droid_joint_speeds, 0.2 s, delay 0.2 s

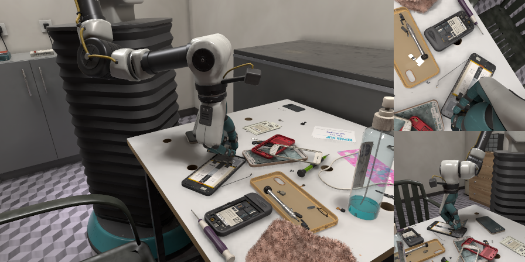R joints 15 20 86 21 -96 115, 466 -348 40, 31 56 -77, -31 -71 -64, 0, tips 14 38 125, 17 54 126, 7 45 63, -10 43 55, -22 42 50. Torso joints 358. Camera 578 -917 353, -30 86 -42, 95 30 -5

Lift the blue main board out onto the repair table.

[-0.26, -0.42, 0.26, -1.09, -0.04, -0.12, 1.00, -0.004, 0.012, -0.005, 0.000, -0.009, -0.008, 0.000, 0.000, 0.000, 0.000, 0.000, 0.000, 0.000, 0.000, 0.000, 0.000]
